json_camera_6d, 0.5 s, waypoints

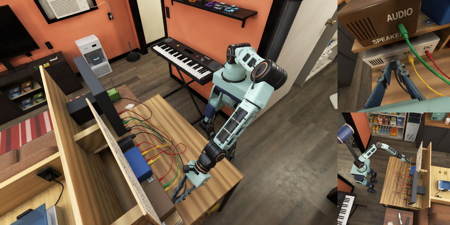R 40 385 747, -54 80 26, -56 -57 59, 19. Base. Camera 889, -11 -66 -74
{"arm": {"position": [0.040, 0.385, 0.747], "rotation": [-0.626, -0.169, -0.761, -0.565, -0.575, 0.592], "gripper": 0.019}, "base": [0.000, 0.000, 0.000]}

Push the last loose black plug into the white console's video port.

{"arm": {"position": [0.034, 0.388, 0.745], "rotation": [-0.624, -0.172, -0.762, -0.565, -0.575, 0.592], "gripper": 0.000}, "base": [0.000, 0.000, 0.000]}
